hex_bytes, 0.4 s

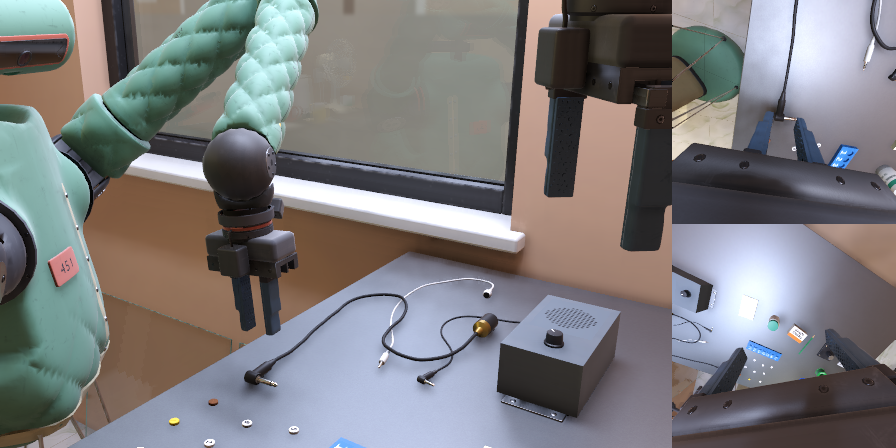R 175 123 434, 0 100 0, 8 0 -100, 110. L -99 385 791, 9 99 -5, 85 -11 -52, 30. Camera 1361, 0 30 95, 100 0 0

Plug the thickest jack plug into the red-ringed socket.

8037FC8008008008010007DA7E18708028037F2B9A
